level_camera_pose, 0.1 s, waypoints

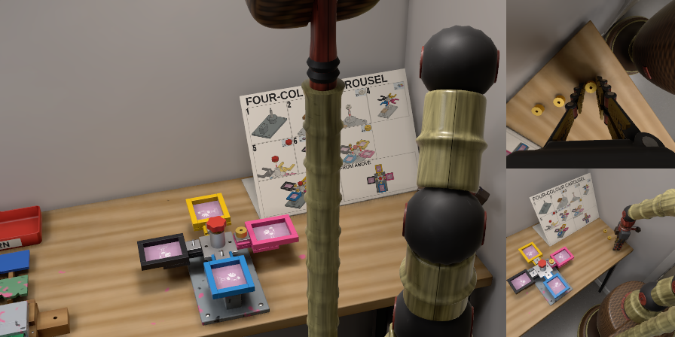R 343 1033 1240, 1 100 0, -40 0 -91, 22. Camera 1059, -3 54 84, 100 5 0
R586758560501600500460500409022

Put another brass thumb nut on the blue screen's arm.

R585756560499600500460500408013
